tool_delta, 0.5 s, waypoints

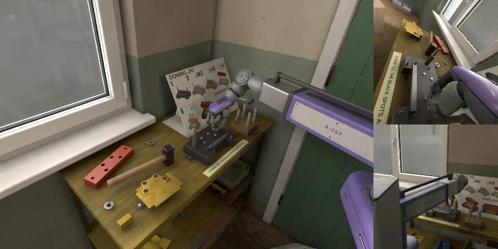R 144 522 791, 2 100 0, -98 2 -22, 21, tips 15 29 122, 25 65 123, 7 65 122, -8 28 65, -17 31 57. Base. Camera 1367, 1 55 84, 100 -3 0

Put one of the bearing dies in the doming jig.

R500499512500499500485t501513496i499492498m500495498r500500499l501500501 B500500500
